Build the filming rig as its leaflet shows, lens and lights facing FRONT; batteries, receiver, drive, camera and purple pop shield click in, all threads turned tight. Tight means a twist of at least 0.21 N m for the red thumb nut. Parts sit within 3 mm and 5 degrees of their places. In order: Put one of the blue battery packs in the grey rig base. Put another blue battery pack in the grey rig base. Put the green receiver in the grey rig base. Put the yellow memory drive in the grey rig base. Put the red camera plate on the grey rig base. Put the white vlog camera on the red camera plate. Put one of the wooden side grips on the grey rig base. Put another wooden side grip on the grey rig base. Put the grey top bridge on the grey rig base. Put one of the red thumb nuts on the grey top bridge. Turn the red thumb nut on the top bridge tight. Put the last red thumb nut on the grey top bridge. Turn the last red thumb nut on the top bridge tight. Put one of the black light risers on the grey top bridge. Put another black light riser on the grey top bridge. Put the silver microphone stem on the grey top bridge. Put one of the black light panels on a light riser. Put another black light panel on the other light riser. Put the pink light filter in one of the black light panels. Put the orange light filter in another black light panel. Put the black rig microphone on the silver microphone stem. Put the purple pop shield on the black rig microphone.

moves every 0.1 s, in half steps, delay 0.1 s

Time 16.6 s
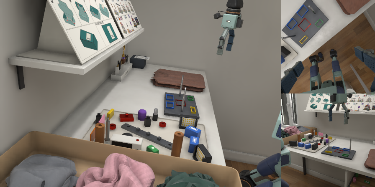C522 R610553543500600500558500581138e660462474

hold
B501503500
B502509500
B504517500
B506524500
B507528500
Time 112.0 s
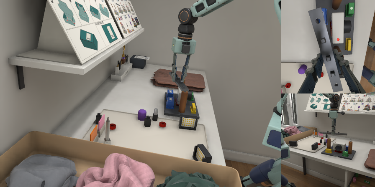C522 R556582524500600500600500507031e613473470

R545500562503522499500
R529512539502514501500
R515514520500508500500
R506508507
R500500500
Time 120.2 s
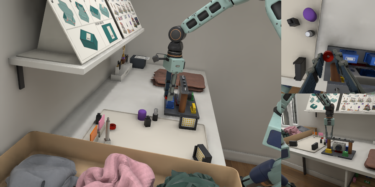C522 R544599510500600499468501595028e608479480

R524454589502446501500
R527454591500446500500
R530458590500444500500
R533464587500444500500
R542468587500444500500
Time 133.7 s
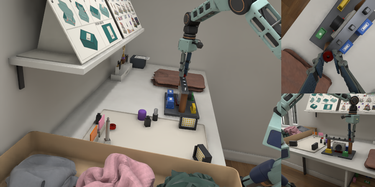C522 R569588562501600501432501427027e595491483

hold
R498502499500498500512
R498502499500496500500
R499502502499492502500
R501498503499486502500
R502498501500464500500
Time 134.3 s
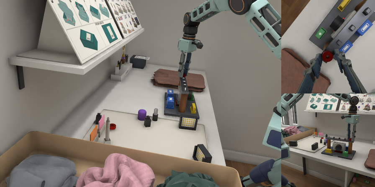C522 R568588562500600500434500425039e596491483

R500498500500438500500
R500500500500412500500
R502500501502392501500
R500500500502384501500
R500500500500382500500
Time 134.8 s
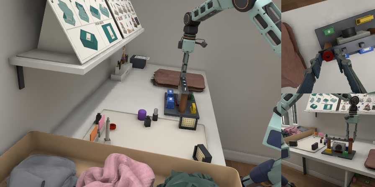C522 R569588563500600501495501400039e600488486

R499500502500384500500
R501500503500384500500
R500498500502384501500
R500498500502384501500
R500500500500384500500
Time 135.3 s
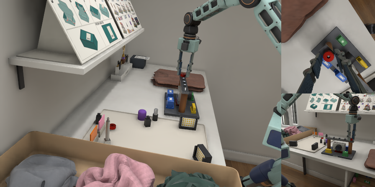C522 R568588563500600501587501451039e607485490

R500502500500384500500
R500500500500382500500
R500498500502384501500
R500500500502382501500
R501500498501384498500
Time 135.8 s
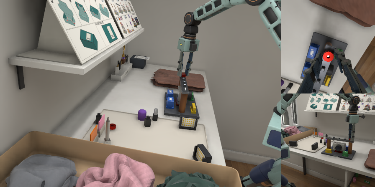C522 R568588563499600501582500557039e614484495

R500500500501386498500
R500500500500382500500
R500500500500384500500
R500500500500384500500
R500500500500384500500
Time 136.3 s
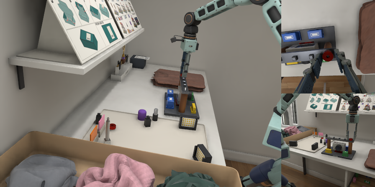C522 R569588563500600500485500599039e620484500

R500500500502382501500
R500500500502382501500
R500502500500384500500
R500502500500386500500
R502500501500390500500
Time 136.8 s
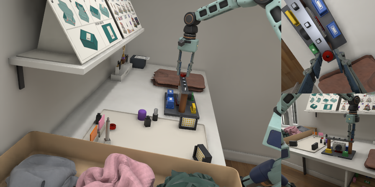C522 R569588563500600500404500530039e626486505

R503498499500402500500
R500500500500424500500
R500502500500460500500
R500500500
hold
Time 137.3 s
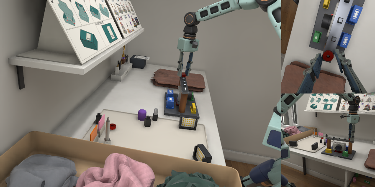C522 R569588563500600500411500454039e630488509

R500500500500500500500
R500500500
R500500500500500500478
hold
R500502500503506499500
R500502500503528499500
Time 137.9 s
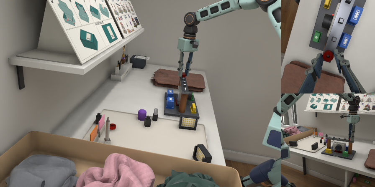C522 R569588563500600500411500454030e630488509

R500504500500554500500
R500504500500582500500
R500504500500596500500
R500504500499578502500
R500502500500552500500
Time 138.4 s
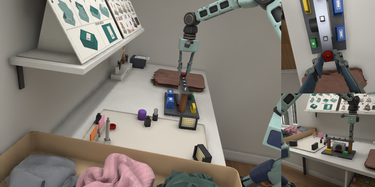C522 R569588563501600501400500509029e627486505

R500502500500540500500
R500502500499538502500
R500502500500536500500
R500502500500540500500
R500504500500566500500
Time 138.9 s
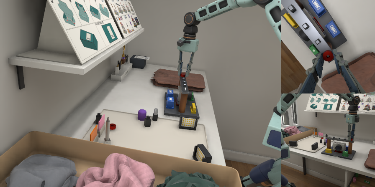C522 R569588563501600500413500549029e625485504

R498504499500596500500
R498504499499608502500
R500504500499610502500
R500504500500608500500
R499504502500608500500
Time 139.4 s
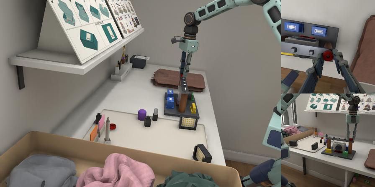C522 R569588563500600500489500599029e619484499

R499504502500610500500
R499504502500610500500
R499504502500610500500
R499504502500610500500
R499504502500610500500
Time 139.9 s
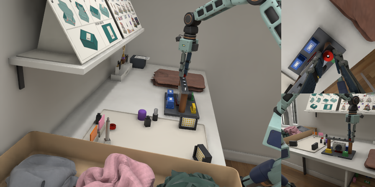C522 R569588563500600501574499567029e614484495

R499504502499610502500
R499504502499610502500
R499504502500610500500
R499504502502610501500
R500504500502610501500
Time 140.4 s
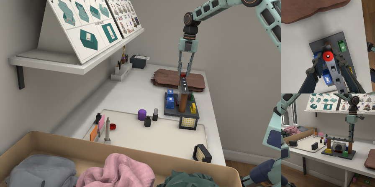C522 R569588563500600501595500470029e608485491

R500504500502610501500
R500504500501610503500
R500504500501608503500
R500504500500606500500
R500504500500580500500
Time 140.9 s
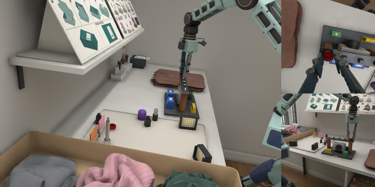C522 R569588562500600501523501403029e602487487

R500504500500550500500
R500504500500538500500
R500504500500536500500
R500504500500536500500
R500504500500538500500
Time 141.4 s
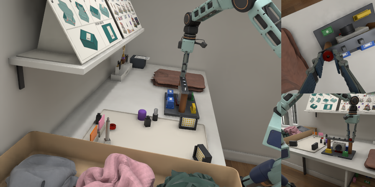C522 R569588562500600501469501405029e598489485

R500504500500548500500
R500504500500554500500
R500504500500536500500
hold
hold
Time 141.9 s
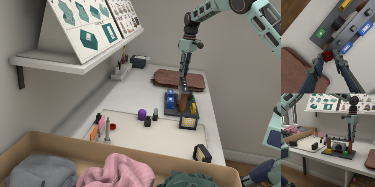C522 R569588562500600501434501425029e596490483

R500504500500500500510
R500504500500498500500
R500500500500494500500
R500498500498486499500
R499498502500464500500
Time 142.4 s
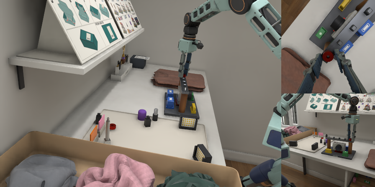C522 R569588562500600501436501423039e596490484

R499500502500438500500
R500500500500412500500
R500500500500392500500
R500498500500386500500
R500500500500384500500
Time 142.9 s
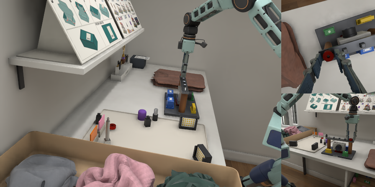C522 R568588563500600500495501400039e600488486

R500500500502382501500
R500500500502382501500
R500500500500386500500
R499500502500384500500
R500500500500384500500
